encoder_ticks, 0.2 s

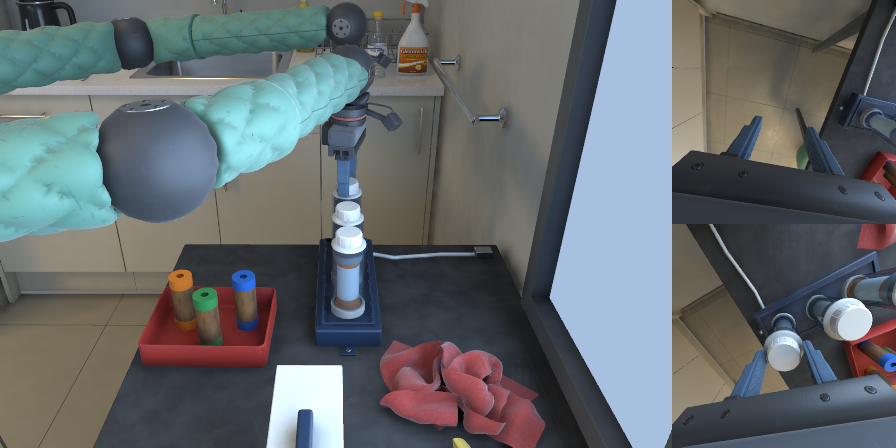R joints 93 -5 -95 62 -85 87 -96, 855 284 969, 0 0 -100, -32 -95 1, 51. L joints 84 58 -77 79 85 -97 16, 880 543 1001, 0 0 -100, -9 -100 0, 60. Torso joints 633. Camera 743 -679 1416, 8 87 -48, 100 -9 0
3109,1996,969,2749,1081,3036,960,51,3007,2702,1173,2948,3015,944,2225,60,633

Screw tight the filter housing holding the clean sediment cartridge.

3108,1997,973,2749,1078,3037,841,51,3007,2702,1173,2948,3015,944,2225,60,633
